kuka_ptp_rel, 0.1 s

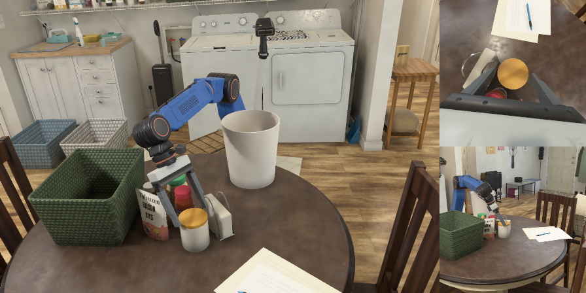R joints 64 26 66 28 80 104, 748 -750 875, 46 8 -88, 15 -99 -1, 102. Camera 1513 -1189 1542, -71 53 -46, 62 78 -7

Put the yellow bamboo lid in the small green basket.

PTP_REL {A1 -0.14, A2 0.06, A3 0.50, A4 0.04, A5 -0.56, A6 -0.14}
